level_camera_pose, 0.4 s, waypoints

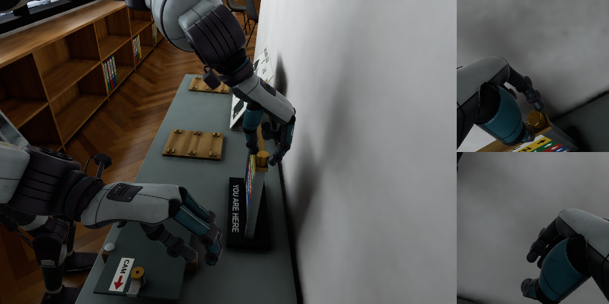R -20 388 273, 63 76 -17, 73 -65 -20, 29, tips 21 33 153, 30 83 154, 6 83 155. L 101 357 501, -1 100 0, -100 -1 3, 6, tips 6 -40 153, 38 -77 155, 9 -56 87. Base. Camera 663, 4 58 81, 100 -7 0
R495597318563576483573435480029t500500500i500500500m500500500 L525589375499600500400499503006t500500500i500500500m500500500 B500500500

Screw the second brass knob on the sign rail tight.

L525589375499600500400499503007t515499498i486502498m500500499
